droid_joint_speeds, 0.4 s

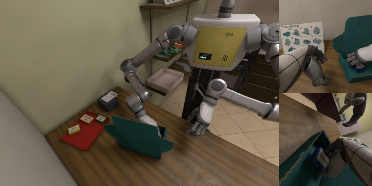R joints 20 54 -37 114 71 -50 -61, 574 -241 917, 42 3 -90, -6 100 1, 47, tips 13 18 134, 25 81 135, 7 82 135, -11 76 131. L joints 48 30 -81 129 5 -92 124, 492 -54 1020, 11 -46 -88, -97 -23 0, 58, tips 13 -14 134, 25 -88 135, 7 -88 135, -11 -88 131. Torso joints 859. Base. Camera 964 -83 1599, -69 -35 -63, -40 91 -7

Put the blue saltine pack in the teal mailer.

[-0.04, -0.08, -0.06, -0.14, -0.02, 0.09, -0.13, 0.69, 0.000, 0.002, 0.000, 0.000, 0.000, 0.000, 0.000, 0.000, 0.000, 0.000, 0.000, 0.000, 0.00, 0.00, 0.00, 0.00, 0.00, 0.00, 0.00, 0.45, 0.000, 0.000, 0.000, 0.000, 0.000, 0.000, 0.000, 0.000, 0.000, 0.000, 0.000, 0.000, 0.000, 0.000, 0.000, 0.000]
